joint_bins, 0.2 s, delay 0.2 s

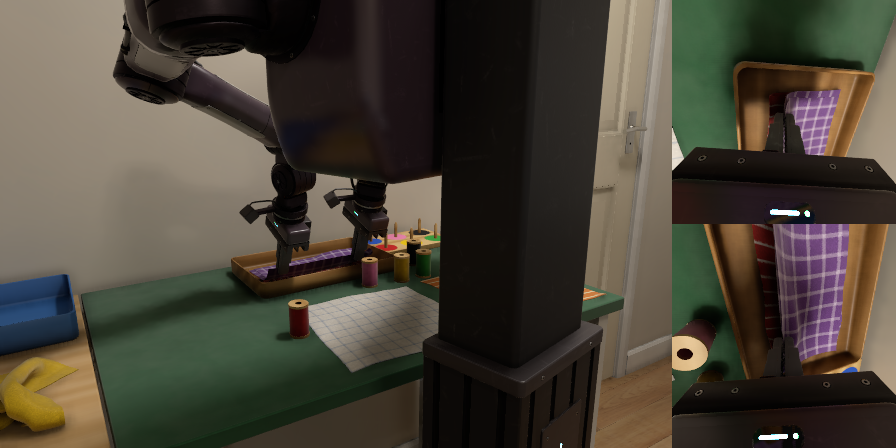R joints 89 65 -124 113 -45 -30 52, 444 -300 821, 33 -6 -94, 92 -19 34, 2. L joints 82 -10 -114 72 -59 -20 71, 483 -124 822, 34 -6 -94, 92 -19 34, 2. Torso joints 759. Base. Camera -371 459 1164, 74 -63 -24, -66 -76 -2

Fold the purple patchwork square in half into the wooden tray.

128 129 128 128 130 129 126 100 128 128 128 128 128 128 128 99 128 128 128 128
